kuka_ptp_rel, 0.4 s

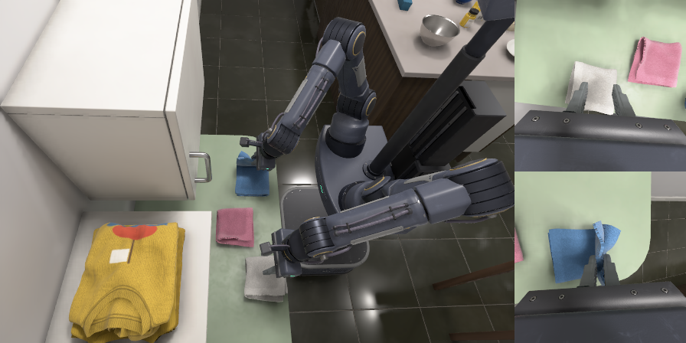R joints -44 43 -1 95 -41 65 64, 442 11 910, 26 -29 -92, -1 -95 30, 10. L joints 35 3 16 114 -20 36 -8, 426 366 939, 39 1 -92, 4 -100 0, 39. Torso joints 444. Base. Camera 532 553 1735, -10 -51 -85, -100 5 9

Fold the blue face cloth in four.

R: PTP_REL {A1 -4.43, A2 10.33, A3 -0.74, A4 -8.72, A5 -0.53, A6 6.47, A7 2.02}
R: GRIP(5.8)
L: PTP_REL {A1 3.11, A2 -0.40, A3 -1.64, A4 -1.02, A5 6.22, A6 -0.40, A7 -11.33}
